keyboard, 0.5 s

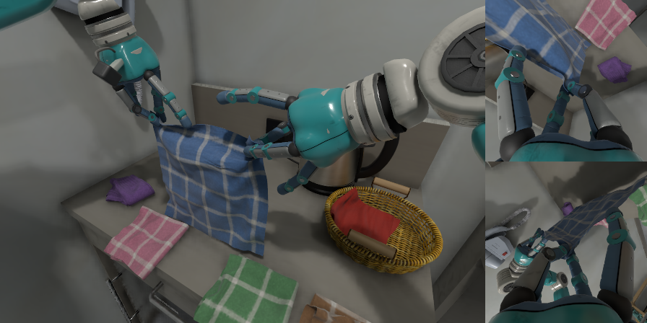R 18 144 272, -70 53 49, -47 17 -86, 0, tips 0 -2 124, 75 0 122, 0 6 127, -75 0 122. L -148 147 394, 24 96 15, -59 27 -76, 0, tips 0 8 126, 75 0 122, 0 0 125, -75 0 122. Base. Head 17 32. Camera 508, 0 52 85, 100 0 0

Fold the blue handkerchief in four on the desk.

R> d16 f23 w26 i6 q8 l7 L> d11 f24 w18 i7 q2 l5
